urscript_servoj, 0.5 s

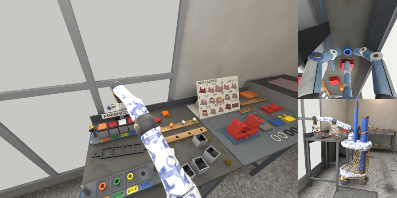R joints -25 60 16 30 -20 93 48, 619 280 913, 3 -10 -99, 96 -26 5, 38, tips 0 -26 146, 23 13 146, -24 13 147. Torso joints 421. Base. Head -4 34. Camera 29 146 1464, 83 -5 -56, -6 -100 0
servoj([-0.4328, 1.0456, 0.2831, 0.5174, -0.3465, 1.6303, 0.8364])
rq_move(188)
set_thumb([0.000, -0.026, 0.146])
set_index([0.023, 0.013, 0.146])
set_middle([-0.024, 0.013, 0.147])
set_torso([0.421])
set_base([0.000, 0.000, 0.0000])
set_head([-0.0636, 0.5956])

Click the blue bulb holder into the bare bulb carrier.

servoj([-0.4089, 1.0259, 0.2899, 0.6186, -0.3292, 1.5509, 0.8565])
rq_move(203)
set_thumb([0.000, -0.022, 0.146])
set_index([0.019, 0.012, 0.146])
set_middle([-0.020, 0.011, 0.147])
set_base([0.000, 0.000, 0.0005])
